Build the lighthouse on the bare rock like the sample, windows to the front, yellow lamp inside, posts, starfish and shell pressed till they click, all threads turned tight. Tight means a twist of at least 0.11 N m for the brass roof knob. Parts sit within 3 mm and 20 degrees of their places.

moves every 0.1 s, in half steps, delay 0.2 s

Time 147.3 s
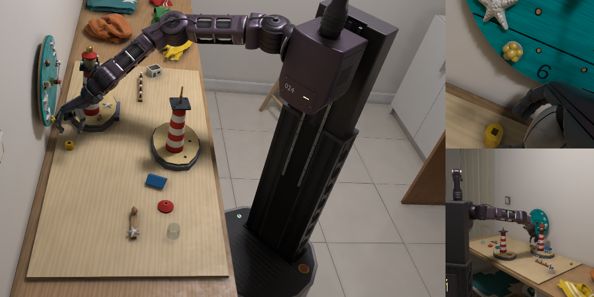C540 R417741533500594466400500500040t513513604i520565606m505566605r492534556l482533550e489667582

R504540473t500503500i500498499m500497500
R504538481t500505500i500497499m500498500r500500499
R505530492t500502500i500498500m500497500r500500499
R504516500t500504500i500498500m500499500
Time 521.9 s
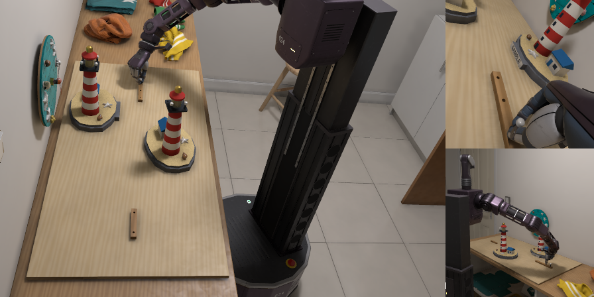C540 R460748627511599492441500419000t513535604i513549605m506537555r492535549l482534544e516661653

R501488497
R502474496
R502456492e509474525
R504446481500498500500
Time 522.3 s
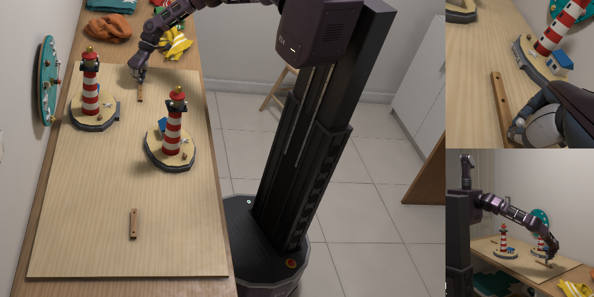C540 R460748627511599492441500419000t513534604i514549605m506538554r492535548l482535544e516661653

R512444456
R520446432500496500500
R525446410500496500500
R526444400500494500500
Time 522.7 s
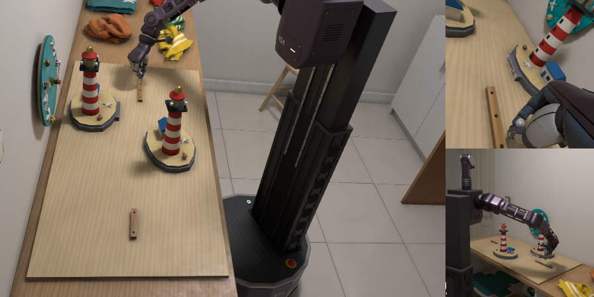C540 R461738622511599492442500419000t513535604i513550605m506538554r492535548l482535544e518652659

R526444397
R528444396499496498500
R528444396499496498500
R528444396499494498500
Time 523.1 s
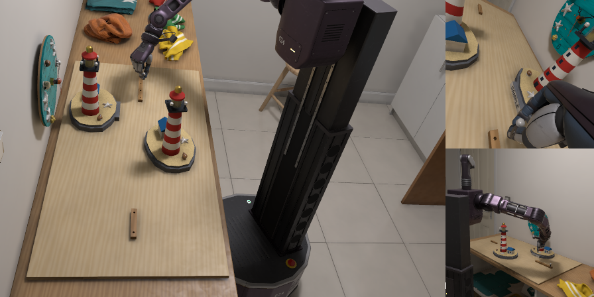C540 R466727603511599493445500417000t513535604i513550605m506538554r492535548l482535544e516646659

R526446397500494500500e472490475
R526446397500496500500
R526446397500496500500
R527446399499496498500
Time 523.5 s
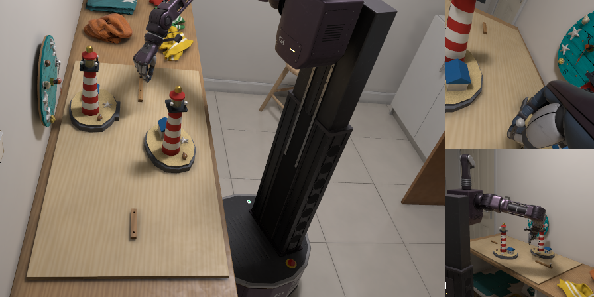C540 R471716583512599493448500415000t513535604i513550605m506538554r492535548l482535544e510644655

R527446399499496498500
R529446398500496500500
R526444397500494500500
R527446399
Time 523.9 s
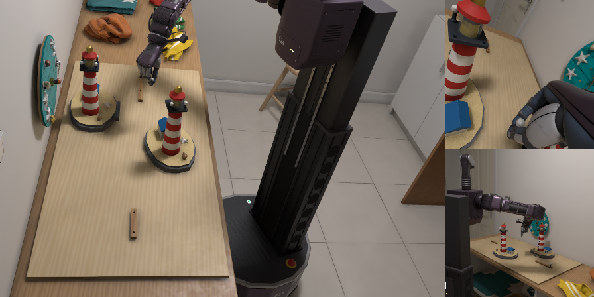C540 R475707566512599493450500413000t513535604i513550605m506538554r492535548l482535544e505645648

R527454409500496500500
R528466422498496501500e473496439
R532484443t502507498e482496457
R535502463e490506470
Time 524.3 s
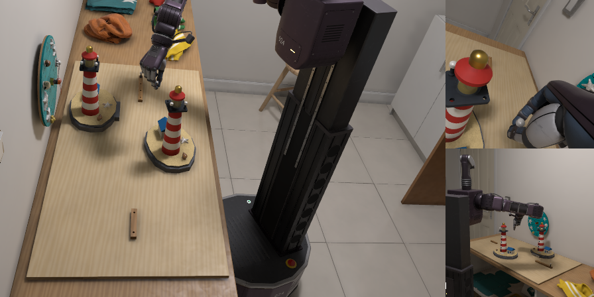C540 R481696544513599494453500412000t513535604i513550605m506538554r492535548l482535544e497645632

R532512477
R526512485
R516508492
hold
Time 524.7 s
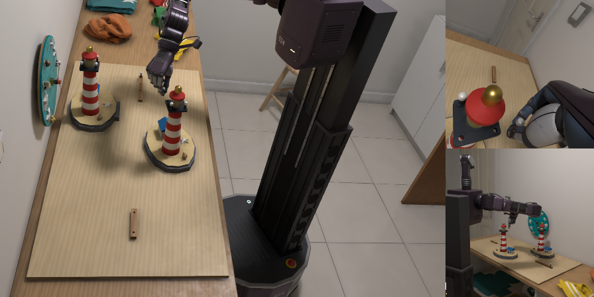C540 R487696537512599493454499411000t514535604i513550605m506538554r492535548l482535544e495647627

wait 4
R503500501
hold
hold
hold
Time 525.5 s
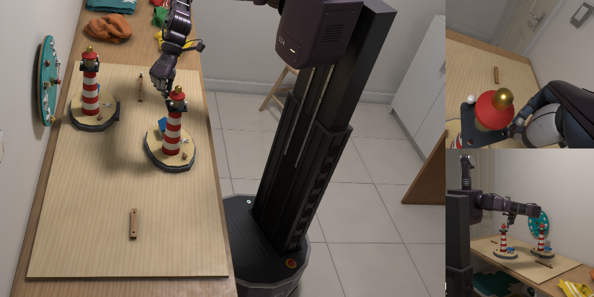C540 R488697537512599493454499411000t514535604i513550605m506538554r492535548l482535544e495647627

R509502499501500502500
R513506501
R512510500
R507512500t500507497
R504510500
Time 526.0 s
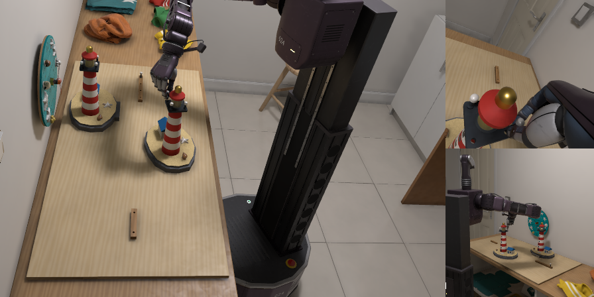C540 R489698537512599493454499411000t514535604i513550605m506538554r492535548l482535544e495648628

R502506499
R502504499
hold
hold
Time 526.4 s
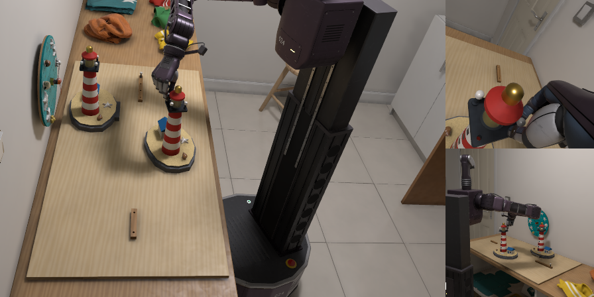C540 R490699537512599493454499411000t513536604i513550605m506538554r492535548l482535544e496649628

R502496499
R502490499
R497486499
R496486500
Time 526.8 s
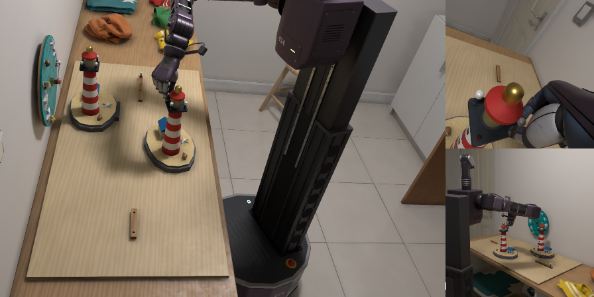C540 R490699537512599493454499411000t513536604i513550605m506538554r492535548l482535544e496649628

R497490502
hold
hold
hold
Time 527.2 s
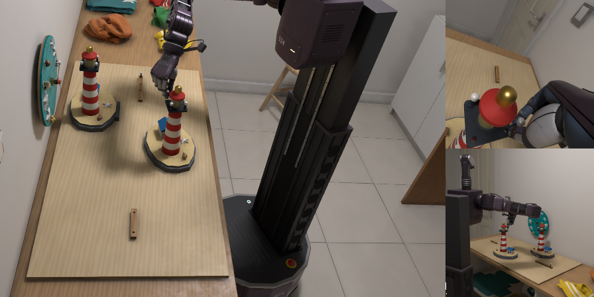C540 R489697537512599493454499411000t513536604i513550605m506538554r492535548l482535544e495648628

R505504497499500503500
R507508496497500507500
R508510495498500508500
R507510496
R505510497
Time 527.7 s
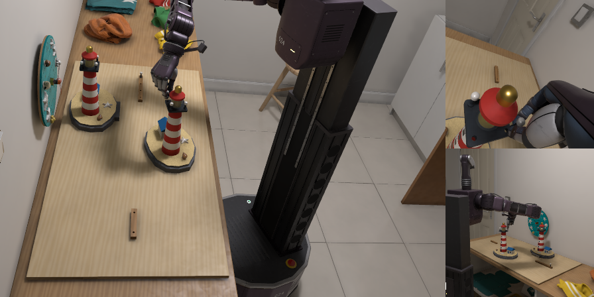C540 R489698537510599493454498411000t513536604i513550605m506538554r492535548l482535544e496648628

R502508499
hold
hold
R502500499
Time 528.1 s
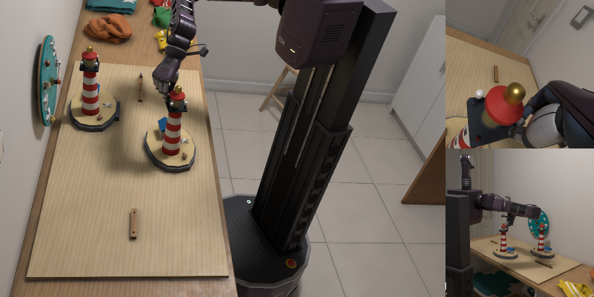C540 R490700537508599492454497411000t513536604i513550605m506538554r492535548l482535544e496650628

hold
hold
Rt500503499i500497499
Rt500499500i500499500
Rt500498500i500502500
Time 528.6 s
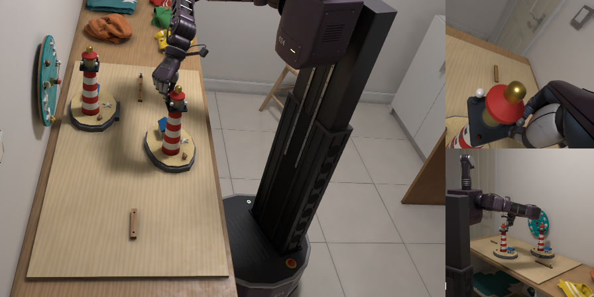C540 R490700537508599492454497411000t513536604i513550605m506538554r492535548l482535544e496650628

Rt500496500i500504500
Rt500487500i500510500m500500502r500500502l500500501
Ri500508500m500499504r500500503l500498502
Ri500503500m500500505r500499503l500499502
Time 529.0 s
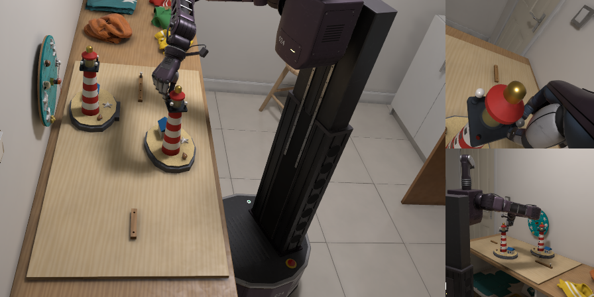C540 R489700537508599492454497411001t513532604i513553605m506538554r492535548l482535544e496650628

Rm499500505r500500503l501498503
R497496502i499499500m499500504
R487492506m500499503r500500502l501499502
R474490519501498502500m500500501
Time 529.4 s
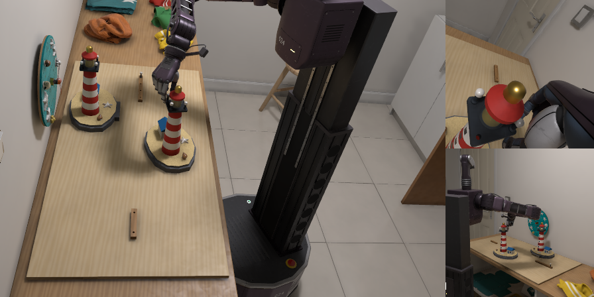C540 R489700537508599492454497411014t513521604i513558605m505537560r492535552l482533547e496650628

R463494536502496503500m500500501r500500501l500500501
R461506558503492508500t500502500i501498500r500499502l500500502
R470524579505488511500t500507499i501494499m500500498r500499500l500501500
R477538593506484513500t500501500i500499500m500500501r500499501l500500501
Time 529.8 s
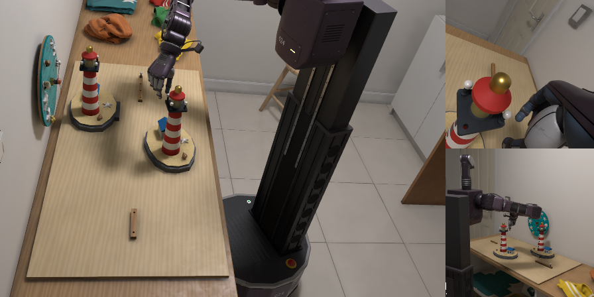C540 R483699542506600493456497410014t513521604i512559605m505537562r492535554l483532549e498647634

R480544601507482515500t499498501m500500501e536484567
R479548604508480516500l500500501
R477548605508480516500
R479548604506480517500t500499500
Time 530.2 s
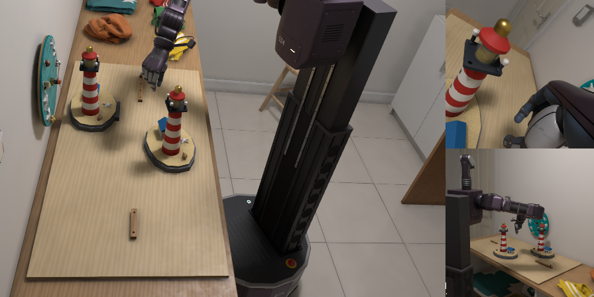C540 R479705558499600497464497407011t513523604i513557605m505536562r492534555l482532550e503645644

R479548607506480517500
R477548605506480517500
R477548605504480517500
R477548605504480517500
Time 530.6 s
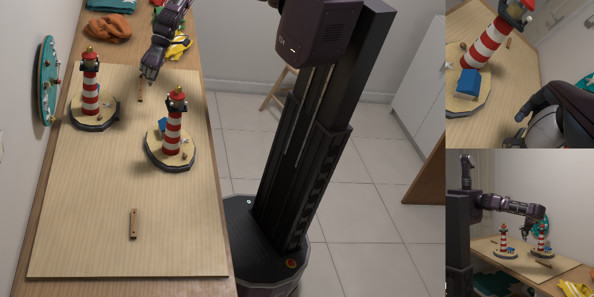C540 R473716582487599500479498402013t512521605i513557605m505536562r492534555l482533550e512643657

R477548605505480518500
R477548605503480519500
R477546605503480519500
R479546604502478518500
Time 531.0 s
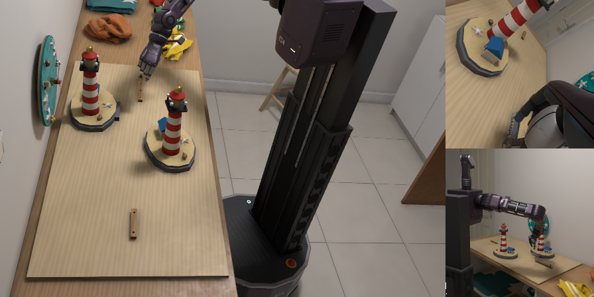C540 R468724601477597501491498400013t512521605i513557605m505536562r492534555l482533550e517643661

R477548605500478519500
R479546600500480519500
R479542590499482517500e510554489
R483534573500484514500e507554486
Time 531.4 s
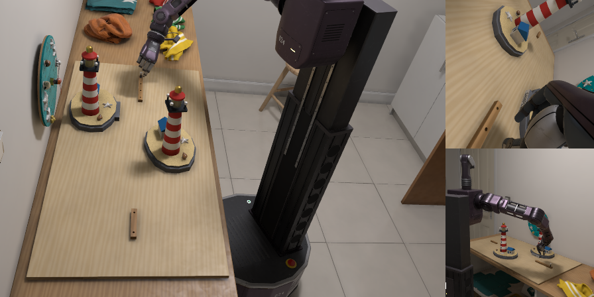C540 R463735624464593497506499400013t512521605i513557605m505536562r492534555l482533550e521650663

R492524553501490509500e506544487
R495512529502496506500
hold
hold
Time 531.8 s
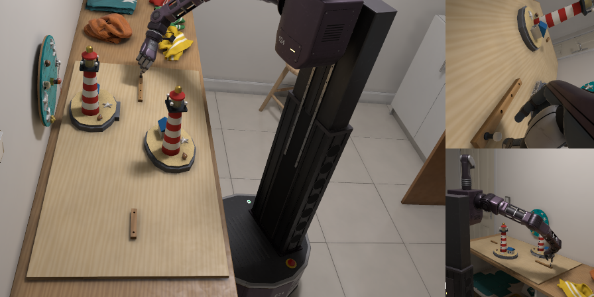C540 R460741637458590493515499401013t512521605i513557605m505536562r492534555l482533550e522657661

hold
hold
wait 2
R501498497
hold
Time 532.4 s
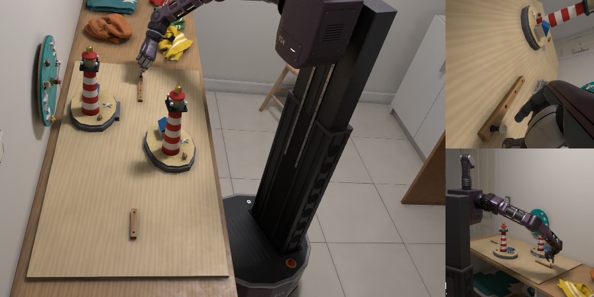C540 R459741638457590493515500401013t512521605i513557605m505536562r492534555l482533550e522658661

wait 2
R501506497
R501516497
R502526496
R503528498e504538483
R502526499
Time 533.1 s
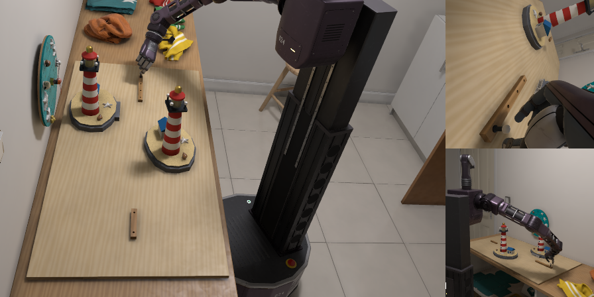C540 R459744638457590493516500401013t512521605i513557605m505536562r492534555l482533550e522661659

R503520501
R502510499
hold
hold
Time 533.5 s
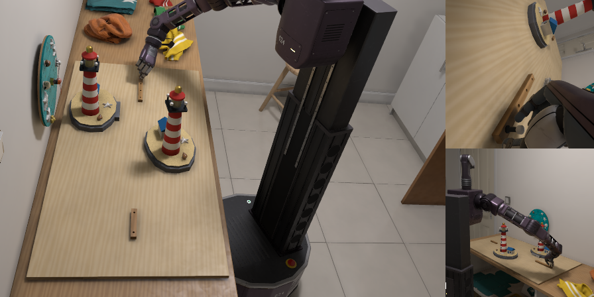C540 R459748638457590493515500401013t512521605i513557605m505536562r492534555l482533550e522666656

Rt500506500i500496501
hold
Rt500506500i500495500
Rt500505500i500493500
Rt500505500i500493500
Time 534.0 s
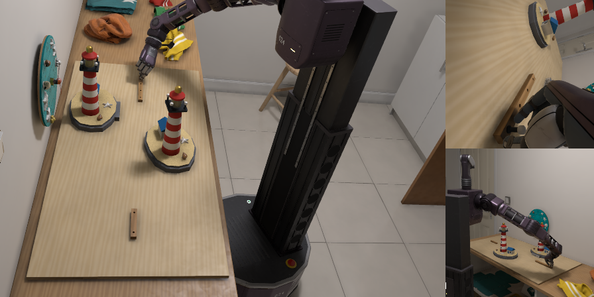C540 R459748638457590493515500401008t512525605i513555606m505536562r492534555l482533550e523666656

Rt500505500i501493500
Rt500505500i501492499
Ri501495499
R501500497t501505498i501494498
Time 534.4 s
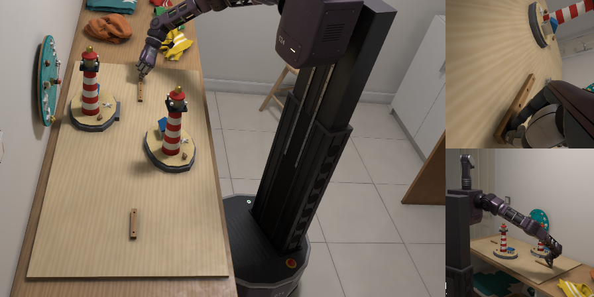C540 R459748638457590493515500401000t513530605i513548606m505537562r492534555l482533550e523666656

Rt501509496i501491496m500500497r500500498l500500498
Rt501510496i501493497
Rt501509497r500500497l501500498
Ri501495498m500500497l501500498
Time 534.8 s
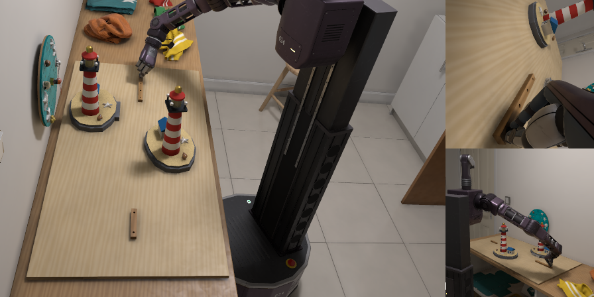C540 R459748638457590493515500401000t512530605i514544606m505537561r492534554l482533549e522666656

hold
Rm500500497r500500498l500500498
hold
R502494499m500500498r499500498l500500498
R503482501
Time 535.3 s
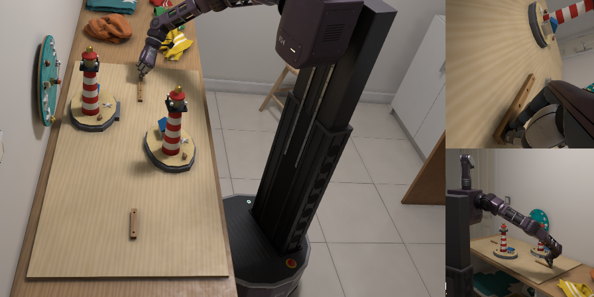C540 R459748638457590493515500401000t512530605i514544606m505537557r492534551l483533546e522666656

R502466496500498500500e509480521
R502450489500496500500m500501499r500501499l500501499e513470527
R507446467500492500500e513466527
R510446439500484500500
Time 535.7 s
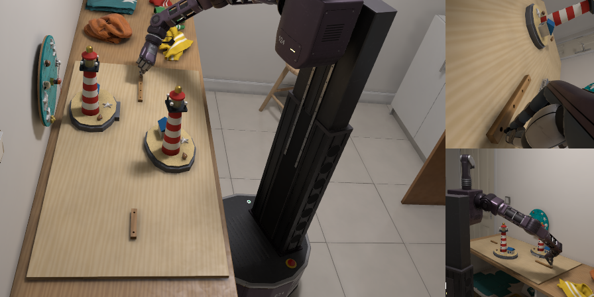C540 R460744638457590493516500401000t512530605i514544606m505537555r491533550l482533545e523663658

R516450414500478500500
R517450401500474500500
R520452394500472500500t502510497r500501499l500501500
R521450393498472501500
